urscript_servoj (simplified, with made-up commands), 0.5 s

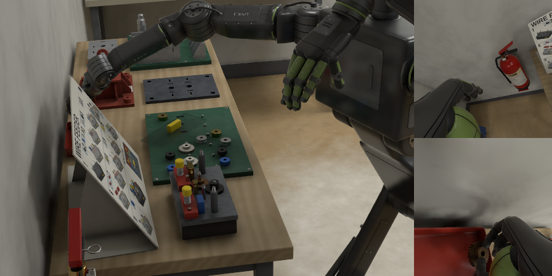R joints 89 57 -120 47 -109 54 -113, 526 -662 894, -13 -7 -99, 44 -90 0, 7, tips 17 31 107, 18 62 108, 6 44 66, -10 42 59, -21 41 53. L joints 128 54 -80 113 95 -100 60, 403 209 1279, 0 0 -100, -100 0 0, 96, tips 15 12 123, 21 -106 124, 4 -106 125, -13 -107 122, -28 -104 102. Torso joints 448. Base. Camera 1109 1028 1766, -45 -76 -47, -85 53 -4
right: servoj([1.5594, 0.9911, -2.0996, 0.8141, -1.9019, 0.9476, -1.9688])
right: rq_move(235)
right: set_thumb([0.017, 0.031, 0.107])
right: set_index([0.018, 0.062, 0.108])
right: set_middle([0.006, 0.044, 0.066])
right: set_ring([-0.010, 0.042, 0.059])
right: set_little([-0.021, 0.041, 0.053])
left: servoj([2.2344, 0.9406, -1.3892, 1.9718, 1.6582, -1.7477, 1.0418])
left: rq_move(0)
left: set_thumb([0.015, 0.012, 0.123])
left: set_index([0.021, -0.106, 0.124])
left: set_middle([0.004, -0.106, 0.125])
left: set_ring([-0.013, -0.107, 0.122])
left: set_little([-0.028, -0.104, 0.102])
set_torso([0.448])
set_base([0.000, 0.000, 0.0000])

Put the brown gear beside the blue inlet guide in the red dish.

right: servoj([1.4940, 0.9612, -2.0916, 0.7594, -1.8832, 0.9019, -1.9641])
right: rq_move(242)
right: set_thumb([0.018, 0.032, 0.106])
right: set_index([0.019, 0.058, 0.106])
right: set_ring([-0.010, 0.042, 0.058])
set_base([0.000, 0.000, -0.0001])
